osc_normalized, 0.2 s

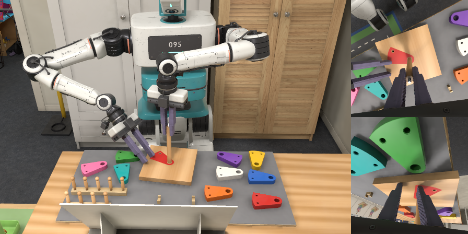R 373 -128 846, 44 55 -71, -78 63 0, 32. L 392 -46 971, -1 0 -100, 43 90 0, 14. Base. Camera 1426 -102 1681, -84 7 -53, 9 100 -1

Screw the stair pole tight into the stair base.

[0.000, 0.000, 0.000, 0.000, 0.000, 0.000, 0.50, 0.000, 0.000, 0.000, 0.000, 0.000, 0.000, 0.57, 0.000, 0.000, 0.000]
